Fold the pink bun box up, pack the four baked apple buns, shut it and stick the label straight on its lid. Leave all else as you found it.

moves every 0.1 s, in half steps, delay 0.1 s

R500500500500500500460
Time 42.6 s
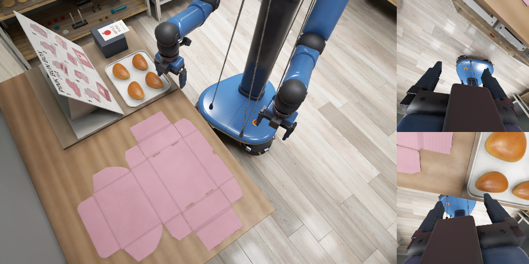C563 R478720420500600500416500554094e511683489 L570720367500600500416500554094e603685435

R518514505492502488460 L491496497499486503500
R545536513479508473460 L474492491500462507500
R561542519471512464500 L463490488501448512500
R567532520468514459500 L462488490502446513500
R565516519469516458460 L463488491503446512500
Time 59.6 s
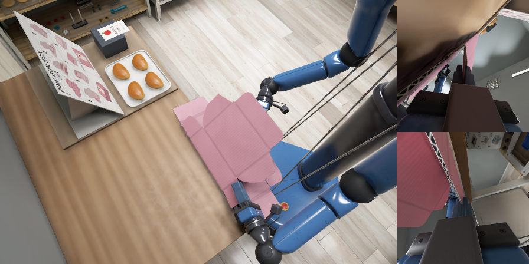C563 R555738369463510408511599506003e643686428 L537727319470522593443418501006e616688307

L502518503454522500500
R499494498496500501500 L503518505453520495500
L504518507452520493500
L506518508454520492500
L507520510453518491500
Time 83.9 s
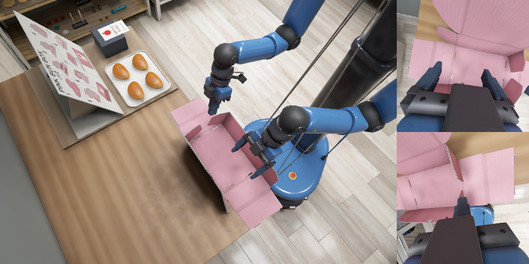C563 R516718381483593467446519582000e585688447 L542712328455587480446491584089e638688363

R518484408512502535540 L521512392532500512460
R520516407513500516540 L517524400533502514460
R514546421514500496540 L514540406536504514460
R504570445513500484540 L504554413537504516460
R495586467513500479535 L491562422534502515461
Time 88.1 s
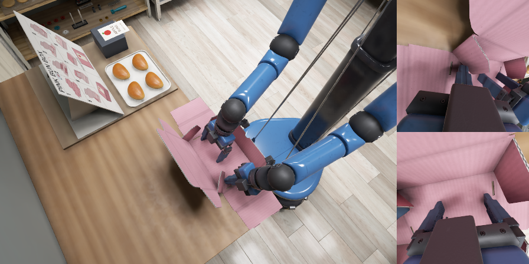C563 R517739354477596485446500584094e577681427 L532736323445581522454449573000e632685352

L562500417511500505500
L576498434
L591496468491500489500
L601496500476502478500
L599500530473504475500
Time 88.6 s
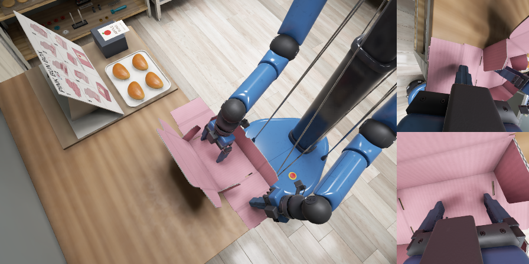C563 R517739354477596485446500584094e577681427 L550735306443578526455444570000e640686349

L592504547481504479500
L578510563492504484500
L557514578497502488500
L509514588500502493500
L466512583
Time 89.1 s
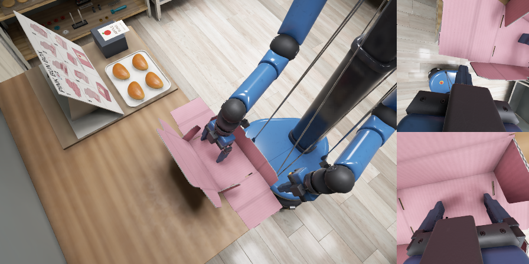C563 R517739354477596485446500584094e577681427 L577735320459590513449466579000e658690367

L450508526
L448506470502500496500
L438504462508504490500
L430504482512508485500
L422502502514508486500
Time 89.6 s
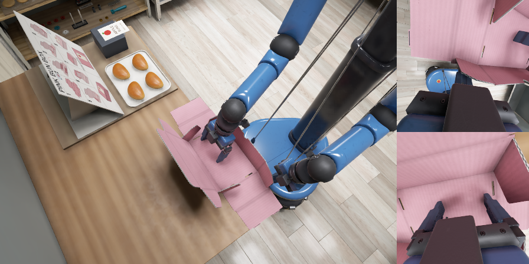C563 R517739354477596485446500584094e577681427 L566737326463592516449466579000e651690363

L421504519516506487500
L430504532517506489500
L445502544518508491500
L472502559514506496500
L497504567508502497500
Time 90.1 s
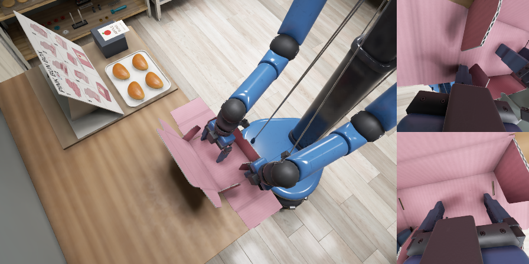C563 R517739354477596485446500584094e577681427 L548737332476592532451460577000e631685352

L505504543
L501502504
L500502457498498501500
L504504420493496504500
L527504422479492512500
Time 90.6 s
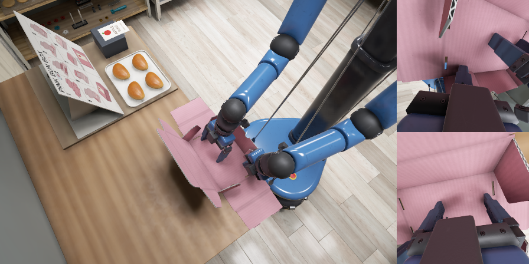C563 R517739354477596485446500584094e577681427 L548737338477591534451459577000e632685354

L551500444463488520500
L563498472456486527500
L560498493453488531500
L556500501453488531500
L549500501453486531500
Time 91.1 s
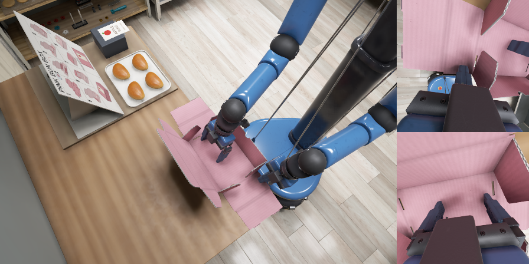C563 R517739354477596485446500584094e577681427 L562737326456590501450475583000e655690366

L534504501453488531500
L522512500455490530500
L507534500463494524500
L497556499470498520500
L493556500477500516500
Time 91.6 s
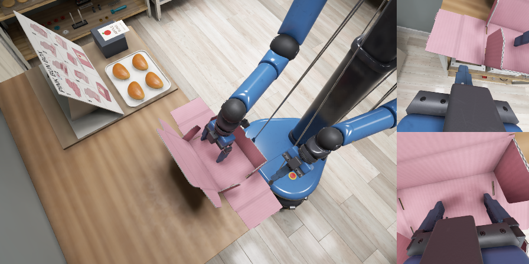C563 R517739354477596485446500584094e577681427 L571738327437569464446494584000e682687377

L494534502487502509500
hold
hold
L474502483
L457500468
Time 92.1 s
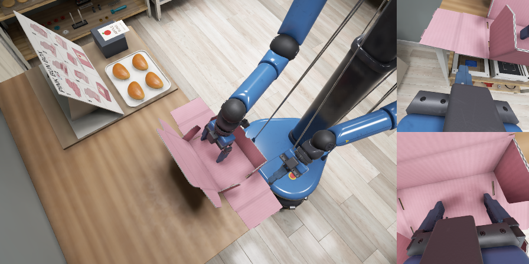C563 R517739354477596485446500584094e577681427 L571747328431557456446500584000e683687376

L473480463502506499500
L499460469501514497500
L502446484503522493500
L491438501507528488500
L479442519507526486500
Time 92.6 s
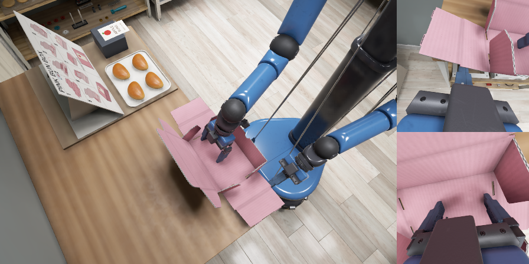C563 R517739354477596485446500584094e577681427 L567741321429558461452501588000e678688378

L468452531506520484500
L460464541507514481500
L460474541506508484500
L472486526503504491500
L488498503
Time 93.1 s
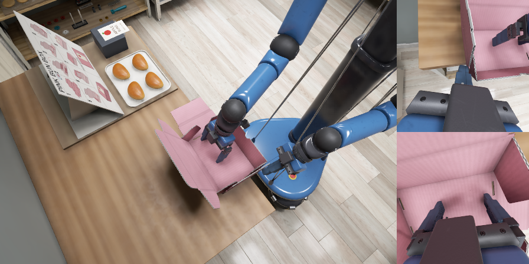C563 R517739354477596485447500585094e577681427 L560728330434572479471500596000e672689374

L510512476498496508500
L530522458496490515500
L545520470498484508500
R503524505 L545504489504480495500
R506492506500498500500 L521476503512488478500
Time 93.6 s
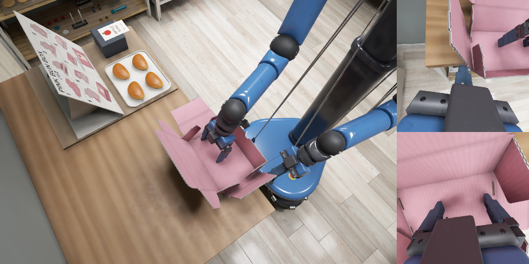C563 R517739354477596485447500585094e577681427 L565730326431568474465500594000e676688377

R508454509498498504500 L494454509520500462500
R509416511491500511500 L473442513525514454500
R520402523488500518500 L452442515524528450500
R527406540486500522462 L442452510519542453500
R520420559484500523500 L442470503510552462500
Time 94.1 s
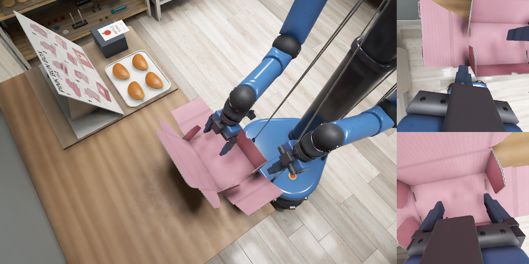C563 R520724357470593480446500584094e583685433 L563718328458590490469496595000e656691367

R496448573487500513500 L451488495503560472540
R463480585493500500500 L460496491497564481540
R441502588495500489500 L467500491492566488540
R434510588494500484500 L470502491490568492540
R434522578495500482500 L474504491489568495540
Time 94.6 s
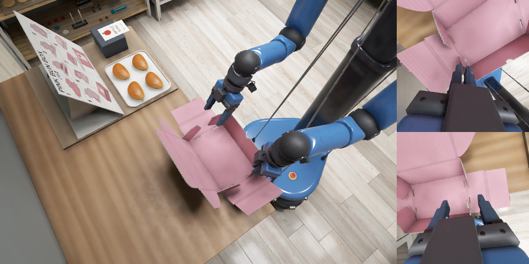C563 R517712375463588471446504584067e589689447 L551714327481598507518496598010e629684354

R437544564494498480500 L478504488491566497540
R451570538494498484500 L479504487489566498540
R474592505 L478504488488568501533
R495580489 L484504491491552501500
R503538491 L495502496496524501500
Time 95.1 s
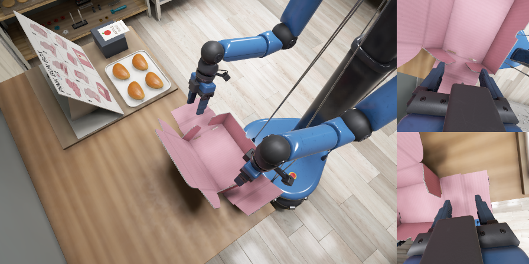C563 R500728390477591466447518583056e583688449 L543715324490599507578504563089e620680351

hold
hold
hold
hold
L500500500
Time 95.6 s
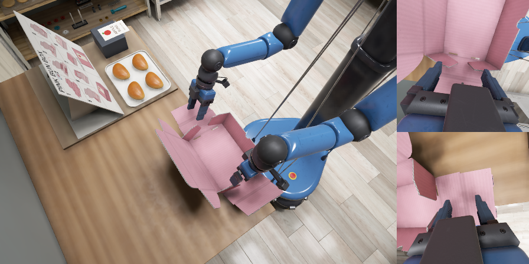C563 R501732389477591466447517583056e583688449 L543716323490599506584505554094e619679351

R501500502 L503498501
R503498501
hold
L501498502
hold
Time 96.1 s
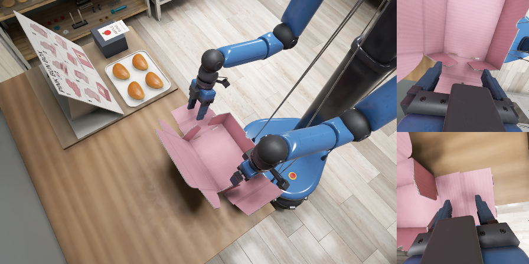C563 R501732389477591466447517583056e583688449 L543716323490599506584505554094e619679351

L500500500
R502500499 L500508500502502499500
R503500498 L502518499502502496500
R504500495 L501522497504500495500
R506500494500502500500 L499522498504500495479
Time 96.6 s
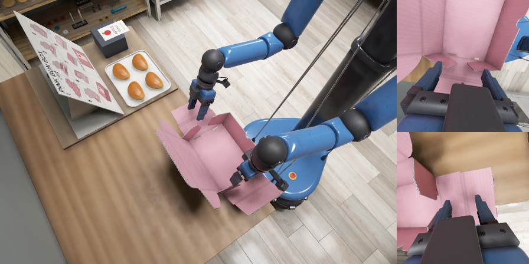C563 R501732389477591466447517583056e584688449 L543717323492599507585503553094e619679351

R506500494 L494520506502500496500
R505500497 L491516516501500497460
R504498495 L491518523502500499460
R504500495 L491524523500500500460
R501500494 L490528521500502500472
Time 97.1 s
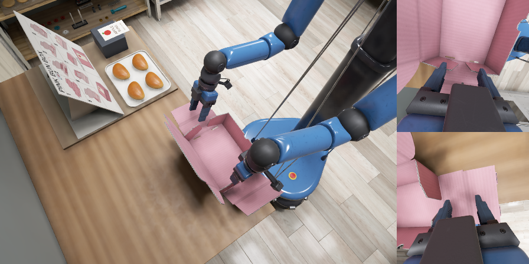C563 R503732388476591466447517583056e584688449 L542721326494599509584500554066e617678351

R503500493 L491530518500502500491
R508500487 L493526514
R514500478 L498526511
R514502471 L499524506
R513502469 L498524501
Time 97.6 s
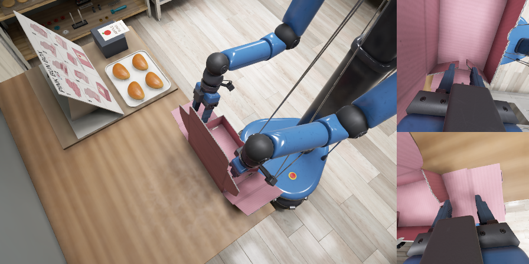C563 R505732385476591466447517583056e585688448 L539725330494599508585501553038e616678352

R509502477
R502504489
R501498526503502508500
R502492571504502521500
R512494598505502528500
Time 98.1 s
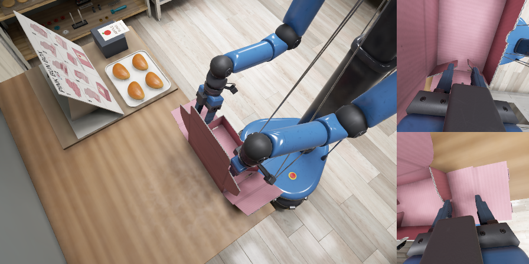C563 R507732383475591466448517583056e587689449 L539725331494599509585500553042e616678352

R524500600505502528500
R530510595498502530500
R534518590492500532500
R534534576486500533500
R526550557480498535500
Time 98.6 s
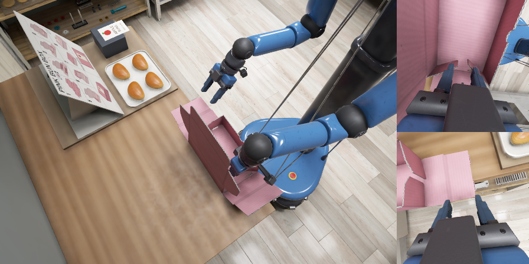C563 R513732409452581467447502584056e615689466 L539725331494599509585500553041e616678352

R502564525479500533500
R476572492480500531500
R470560484487500523500
R481530493
hold
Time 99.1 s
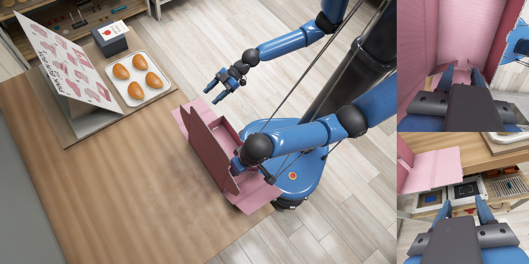C563 R515748418430555454446500584056e626686467 L539725331494599509585500553041e616678352

hold
hold
hold
R497502495
R494502492
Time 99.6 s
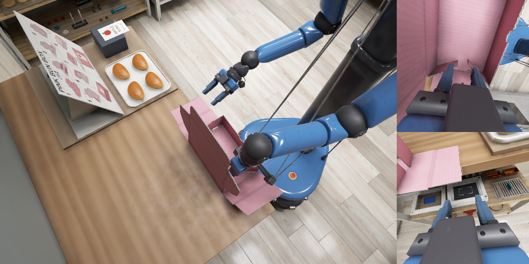C563 R514749418429554454446500584056e626687467 L539725331494599509585500553041e616678352

hold
hold
hold
R512470504507500488500 L502522496501498497500
R525438512513500477500
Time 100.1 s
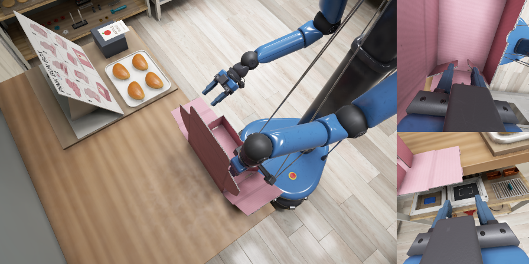C563 R515748417430555454445500584056e625687467 L539725331494599509585500553041e616678352

R515432497519502468500 L501522494502500496500
R492440467521502459500 L501522494502500496500
R472452440518502459500
R458470420515500461500
R452486410509498467500
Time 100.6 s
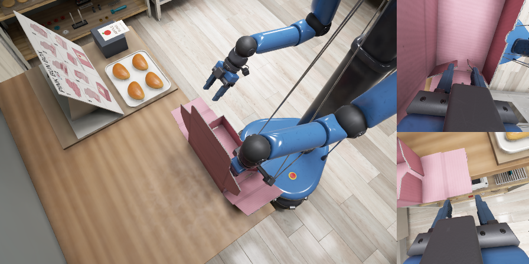C563 R514732410452581466447504585056e617689467 L539725331496599511585497553041e615677352

R449498406503498472500
R453506404499498474500
R460510404498496475500
R479510425498496482500
R499504455499498491500
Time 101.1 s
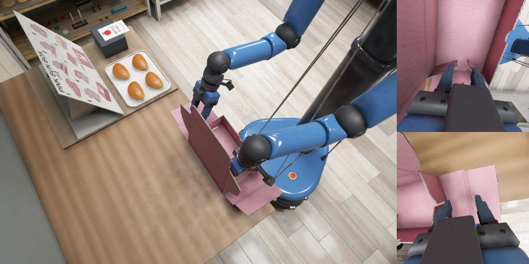C563 R503732388473591467448515584056e586689449 L539725331496599511585497553041e615677352

R509502474 L501522494499498498500
R510502476
R507504481
L501522494499500498500
R488506511
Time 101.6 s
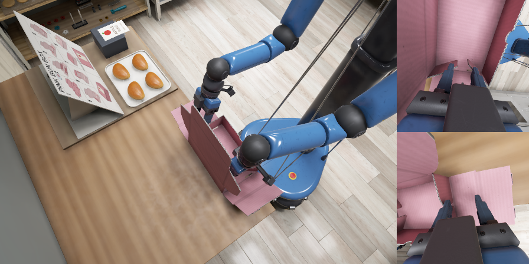C563 R505732380477591466448518583055e582688446 L539725331497599511585497553041e614677352

R473506535
R475504534
R487502513
hold
hold
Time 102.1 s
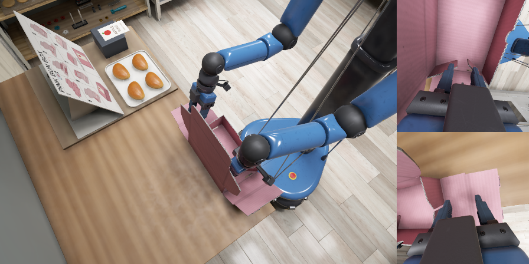C563 R501732386477591466448518583056e582688447 L539725331497599511585497553041e614677352

R524496539502502518500
R552492585505504535500
R560498607502504539500
R550508611500502539500
R544530601490500538500
